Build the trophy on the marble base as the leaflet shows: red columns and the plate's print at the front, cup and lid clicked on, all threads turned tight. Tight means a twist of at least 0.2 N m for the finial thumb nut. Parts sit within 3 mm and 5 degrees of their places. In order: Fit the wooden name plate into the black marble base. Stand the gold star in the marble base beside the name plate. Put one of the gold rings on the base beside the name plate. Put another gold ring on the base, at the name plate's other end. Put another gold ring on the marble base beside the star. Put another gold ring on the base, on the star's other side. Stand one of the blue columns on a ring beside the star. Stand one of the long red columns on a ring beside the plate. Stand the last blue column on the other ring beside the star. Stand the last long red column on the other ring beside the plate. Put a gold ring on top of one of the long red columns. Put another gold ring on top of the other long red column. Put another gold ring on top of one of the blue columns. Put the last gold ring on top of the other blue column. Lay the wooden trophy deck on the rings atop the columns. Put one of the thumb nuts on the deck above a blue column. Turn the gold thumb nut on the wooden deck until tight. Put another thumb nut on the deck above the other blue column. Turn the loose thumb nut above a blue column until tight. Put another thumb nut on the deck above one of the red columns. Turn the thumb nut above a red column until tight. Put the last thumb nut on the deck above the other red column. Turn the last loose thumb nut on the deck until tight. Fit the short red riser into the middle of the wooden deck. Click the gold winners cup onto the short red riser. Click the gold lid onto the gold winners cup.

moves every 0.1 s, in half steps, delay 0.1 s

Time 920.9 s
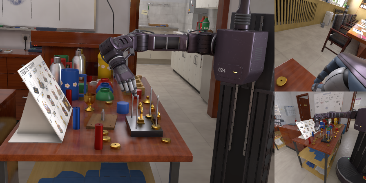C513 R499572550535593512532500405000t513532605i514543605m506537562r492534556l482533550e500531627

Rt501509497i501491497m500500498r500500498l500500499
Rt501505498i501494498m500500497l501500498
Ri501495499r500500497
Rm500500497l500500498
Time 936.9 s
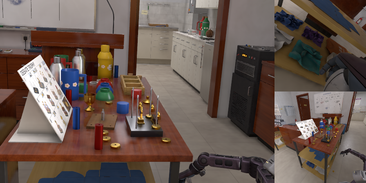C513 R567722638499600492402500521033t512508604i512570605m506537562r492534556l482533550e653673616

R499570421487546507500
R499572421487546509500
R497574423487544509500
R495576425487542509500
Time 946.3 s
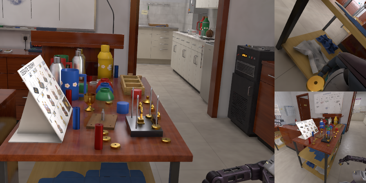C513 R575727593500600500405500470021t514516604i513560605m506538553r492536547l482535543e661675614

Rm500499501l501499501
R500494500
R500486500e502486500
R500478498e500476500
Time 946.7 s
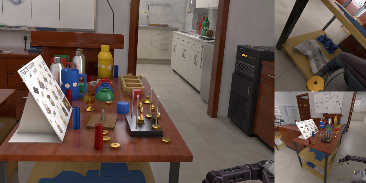C513 R575727593500600500405500470020t514516604i512560605m506537554r492535548l482534544e661675614

R500474498e500470500
R500470498e500468500
R500462500e500460500
R500456500e502454500
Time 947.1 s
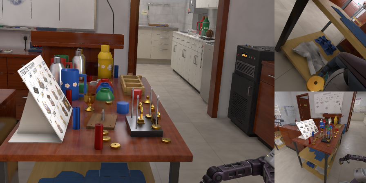C513 R575721593500600500405500470020t514516604i512560605m506537554r492535548l482534544e661669614

R500450500e502452500
R500444498e502452500
R500442498e502450500
R500446500e502452500
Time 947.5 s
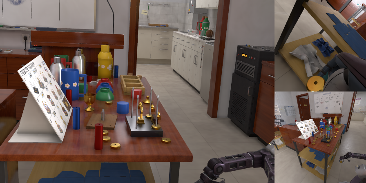C513 R575709593500600500405500470020t514516604i512560605m506537554r492535548l482534544e661659614

R500450500e502452500
R500454498e500454500
R500454498t499506500m500500501r500500501e500454500
R500456500e500456500
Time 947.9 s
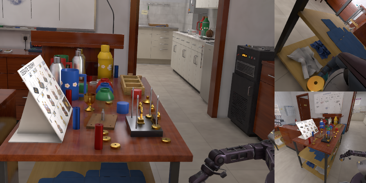C513 R575699593500600500405500470020t514516604i512560605m506537554r492535548l482534544e661649614

R498454500e502456500
R498454498e500456500
R500452498e502454500
R502452498e502454500
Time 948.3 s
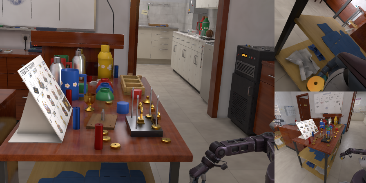C513 R575690593500600500405500470020t512516605i512560605m506537555r492535549l482534544e661639614

R500454500e502454500
R500456500e500454500
R500454498e502454500
R500454498e502454500
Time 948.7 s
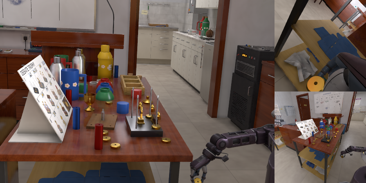C513 R575681593500600500405500470020t512516605i512560605m506537555r492535549l482534544e661629614

R500454498t502506499e502454500
R498452500e502452500
R500450498e502452500
R500452498e502452500
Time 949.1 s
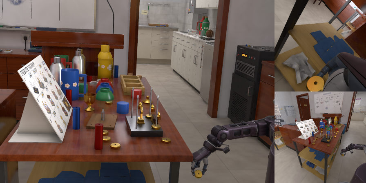C513 R575669593500600500405500470020t514516605i512560605m506537555r492535549l482534544e661619614

R500452498e502452500
R500454500e502454500
R500454500t499506499e502454500
R500456498e502454500
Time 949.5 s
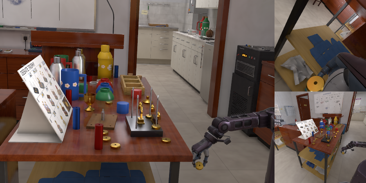C513 R575659593500600500405500470020t514516605i512560605m506537555r492535549l482534544e661609614

R500452498e502454500
R500454498e502454500
R500454498e502454500
R500452498e502454500
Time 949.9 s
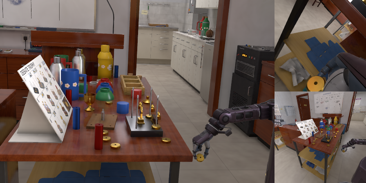C513 R575650593500600500405500470020t513516605i512560605m506537555r492535549l482534544e661599614

R500452498e502454500
R500452500e502452500
R498452500e502452500
R500452498e502452500
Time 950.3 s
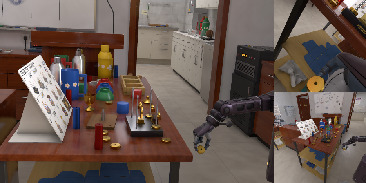C513 R575640593500600500405500470020t513516605i512560605m506537555r492535549l482534544e661590614

R500456498e502454500
R500460498e502456500
R500468498e500458500
R500474498e500470500
